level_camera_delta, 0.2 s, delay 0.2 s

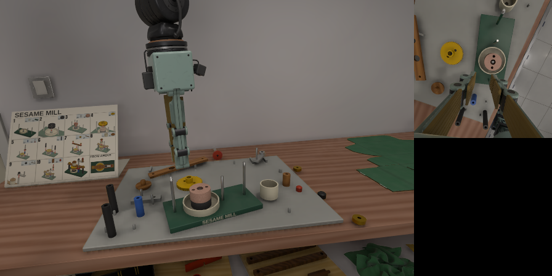R -81 205 524, 1 100 0, 32 0 -95, 36. Base. Camera 372, -2 30 95, 100 6 0

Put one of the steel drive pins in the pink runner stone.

R423540523500500501493 B500500500
